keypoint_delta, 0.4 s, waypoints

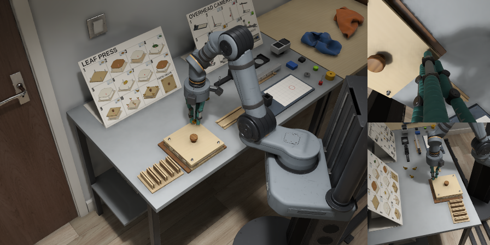R 59 1193 1203, 0 100 0, -64 0 76, 17. Base. Camera 2057, 1 71 71, 100 -1 0

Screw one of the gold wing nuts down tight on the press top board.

R500505500495500506505500494 B500500500
